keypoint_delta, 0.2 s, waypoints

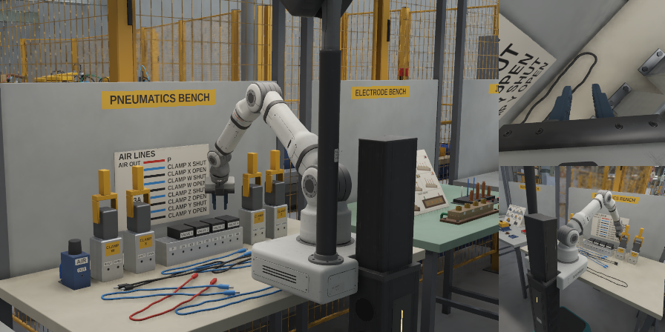R -111 505 2376, -1 91 41, 100 0 3, 30. Base. Camera 633, 0 15 99, 100 0 0

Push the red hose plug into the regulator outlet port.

R508529525518488528518488514 B500500500
